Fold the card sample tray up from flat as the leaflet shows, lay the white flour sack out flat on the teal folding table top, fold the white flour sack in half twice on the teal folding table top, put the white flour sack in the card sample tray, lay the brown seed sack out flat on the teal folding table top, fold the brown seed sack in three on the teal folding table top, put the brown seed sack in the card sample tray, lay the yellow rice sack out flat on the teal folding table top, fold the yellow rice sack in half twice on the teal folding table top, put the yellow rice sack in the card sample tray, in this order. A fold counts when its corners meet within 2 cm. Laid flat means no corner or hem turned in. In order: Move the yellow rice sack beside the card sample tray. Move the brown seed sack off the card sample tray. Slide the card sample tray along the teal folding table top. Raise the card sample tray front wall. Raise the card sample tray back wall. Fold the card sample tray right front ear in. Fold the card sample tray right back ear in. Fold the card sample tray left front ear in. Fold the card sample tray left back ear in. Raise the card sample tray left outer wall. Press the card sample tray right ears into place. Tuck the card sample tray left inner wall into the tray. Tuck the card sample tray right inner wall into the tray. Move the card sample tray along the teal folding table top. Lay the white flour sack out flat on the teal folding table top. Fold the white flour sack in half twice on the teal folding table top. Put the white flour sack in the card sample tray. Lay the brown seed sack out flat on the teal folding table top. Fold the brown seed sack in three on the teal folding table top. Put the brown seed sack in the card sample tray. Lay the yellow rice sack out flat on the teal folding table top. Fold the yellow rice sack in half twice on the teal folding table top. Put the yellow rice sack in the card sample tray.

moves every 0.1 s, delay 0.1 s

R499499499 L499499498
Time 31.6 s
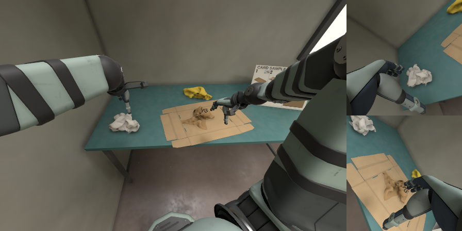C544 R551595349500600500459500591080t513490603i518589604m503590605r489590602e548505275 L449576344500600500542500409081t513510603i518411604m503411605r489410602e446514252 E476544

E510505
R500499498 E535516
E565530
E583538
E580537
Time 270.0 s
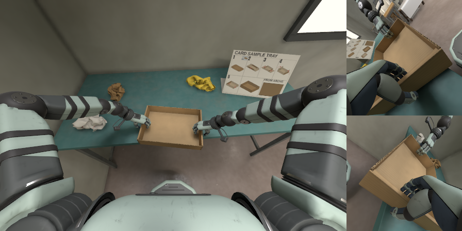C555 R538655327500600500404501527040t512512604i518566605m503566605r490566602e587547296 L450656336500600500400500492040t512487604i518435605m503434605r490434603e401558292 E500555

Rm500495500
Rt500504500i500495500m500495500r500496500 Lt500496500i500504500m500505500r500506500
Rt500503500i500496500m500495500r500496500 Lt500497500i500504500m500505500r500506500
Rt500503500i500496500m500495500r500496500 Lt500497500i500504500m500505500r500506500
Rt500503500i500496500m500495500r500496500 Lt500497500i500504500m500505500r500506499
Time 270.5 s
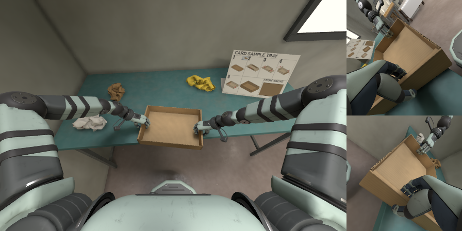C555 R538655327500600500404500527027t513518604i518558605m503558605r490559602e587547296 L450656336500600500400500492027t513481604i518442605m503442605r490443603e401558292 E500555

Rt500503500i500496500m500495500r500496500 Lt500497500i500504500m500505500r500506500
Rt500503500i500496500m500495500r500496500 Lt500496500i500504500m500505500r500506500
Rt500504500i500496500m500495500r500496500 Lt500496500i500504500m500505500r500505500
Ri500496500m500495500r500496500 Lt500496500i500504500m500505500r500500499
Rt500504500i500495500m500495500r500496500 Lt500496500i500504500m500505500
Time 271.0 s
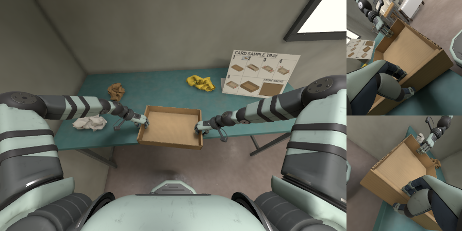C555 R538655327500600500404500527016t513523604i518552605m504550605r490553602e587547296 L450656336500600500400500492015t513476604i518448605m503450605r490451603e401558292 E500555

Rt500504500i500495500m500500499r500496500 Lt500501500i500505500m500505500
Rt500504500i500495500r500496500 Li500505500m500503500
Rt500499500i500495500m500501500r500498500 Li500505500m500500499
Ri500495500r500501500 Li500505500r500499500
Rt501508498i500496498m500498499r500498499 Lt501491498i500504498m500504498r499500500
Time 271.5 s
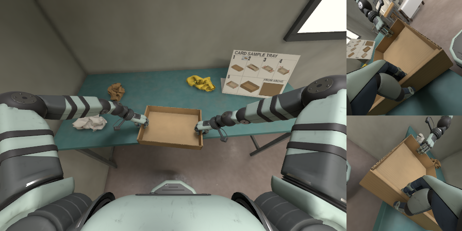C555 R538655327500600500404500527010t513525604i518546606m503550605r490550602e587547296 L450656336500600500400500492011t513477604i518455606m503452605r490449602e401558292 E500555

Rt503526490i499487493m500494496r500496499 Lt503475491i499512494m500509497r500502499
Rt505538479i498479487m500490494r500494498 Lt505463480i498520488m501513494r500504499
Rt506539476i498477486m501489495r501493497 Lt506462477i498522487m501514493r501505498
R500499499500500501500 Lt506462477i498522487m501515492
hold
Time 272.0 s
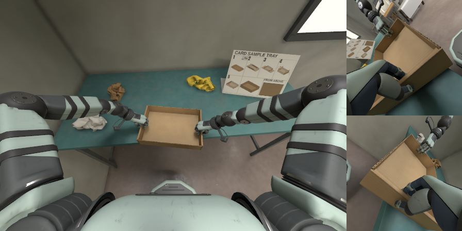C555 R538655327500600500404500527004t512529604i518544605m504547604r490550602e587547296 L450656336500600500400500492004t513472603i518457605m505454605r490451601e401558292 E500555

hold
hold
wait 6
R500495499 L500495499
R500488499 L500488499
R500486499 L500487498
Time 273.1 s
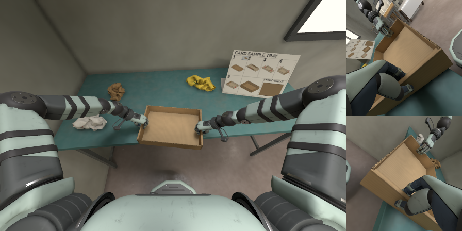C555 R538654327500600500404500526004t512529603i517544605m505547604r490550602e587546295 L450655336500600500400500493004t512472603i518457604m503454605r490451601e401557292 E500555

L500492498
Rt508538476
hold
Lt508462476m502516491r500503499
hold
